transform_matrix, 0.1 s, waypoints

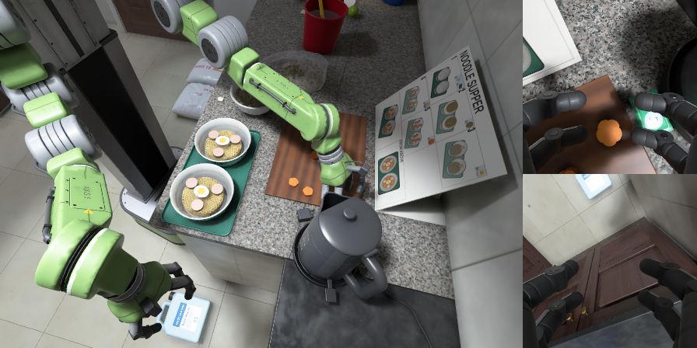R 534 -425 914, 16 -5 -99, 28 96 0, 59, tips 18 -38 147, 18 37 147, -18 37 147, -18 -37 147. L 792 1 842, 57 -13 -81, -23 -97 -1, 40, tips 18 28 131, 18 -28 131, -18 -28 130, -18 28 131. Base. Camera 714 -385 1488, -23 46 -86, 89 45 1
right matrix: -0.947 0.276 0.164 0.534 0.272 0.961 -0.047 -0.425 -0.171 0.000 -0.985 0.914; gripper: 0.059; thumb: 0.018 -0.038 0.147; index: 0.018 0.037 0.147; middle: -0.018 0.037 0.147; ring: -0.018 -0.037 0.147
left matrix: 0.790 -0.231 0.568 0.792 -0.191 -0.973 -0.130 0.001 0.583 -0.006 -0.813 0.842; gripper: 0.040; thumb: 0.018 0.028 0.131; index: 0.018 -0.028 0.131; middle: -0.018 -0.028 0.130; ring: -0.018 0.028 0.131
base: 0.000 0.000 0.000

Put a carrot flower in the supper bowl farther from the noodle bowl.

right matrix: -0.948 0.274 0.163 0.534 0.270 0.962 -0.049 -0.424 -0.170 -0.002 -0.985 0.914; gripper: 0.060; index: 0.018 0.038 0.147; middle: -0.018 0.038 0.147; ring: -0.018 -0.038 0.147
left matrix: 0.794 -0.231 0.562 0.792 -0.191 -0.973 -0.131 0.000 0.577 -0.003 -0.817 0.842; middle: -0.018 -0.028 0.129; ring: -0.018 0.027 0.131
